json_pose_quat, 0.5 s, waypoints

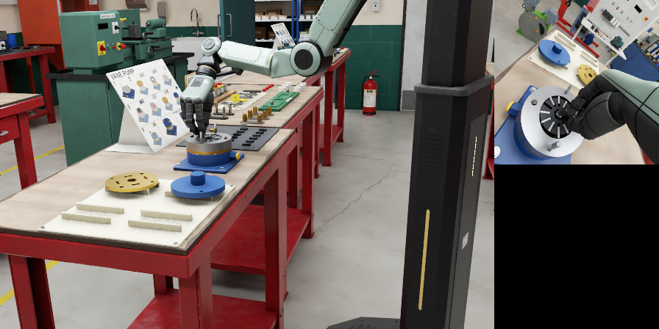R 577 169 101, -1 5 -100, -19 98 5, 0, tips 19 45 149, 31 65 150, 8 63 150, -13 51 67. Base. Camera -507 1352 490, 58 -76 -30, -80 -60 -2
{"arm": {"position": [0.577, 0.169, 0.101], "rotation": [0.001, 0.093, -0.995, -0.025], "gripper": 0.000, "thumb": [0.019, 0.045, 0.149], "index": [0.031, 0.065, 0.150], "middle": [0.008, 0.063, 0.150], "ring": [-0.013, 0.051, 0.067]}, "base": [0.000, 0.000, 0.000]}

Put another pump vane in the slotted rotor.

{"arm": {"position": [0.577, 0.169, 0.097], "gripper": 0.003, "thumb": [0.019, 0.043, 0.149], "index": [0.031, 0.066, 0.150], "middle": [0.008, 0.064, 0.150]}}
